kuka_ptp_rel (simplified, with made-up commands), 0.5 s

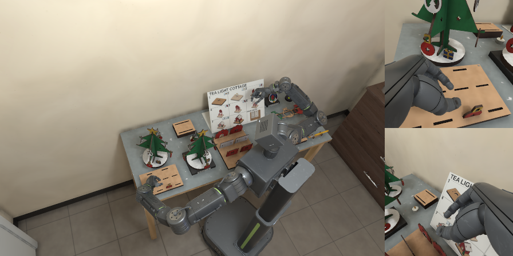R joints -30 71 60 126 111 -73 34, 370 -312 1141, -6 64 -77, 100 9 0, 8, tips 12 25 105, 13 54 106, 5 37 62, -8 34 55, -18 33 50. L joints 44 83 -71 85 146 -50 -31, 431 381 886, -26 -65 -71, -96 27 10, 8, tips 12 -25 104, 13 -54 105, 6 -37 62, -8 -34 55, -18 -33 50. Torso joints 729. Base. Camera -186 810 2436, 41 -43 -80, -68 -73 5

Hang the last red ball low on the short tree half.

R: PTP_REL {A1 -0.04, A2 -0.16, A3 0.02, A4 0.12, A5 -0.07, A6 -0.01, A7 -0.03}
L: PTP_REL {A1 4.20, A2 -3.57, A3 -4.22, A4 -5.69, A5 -0.19, A6 -7.89, A7 -4.85}
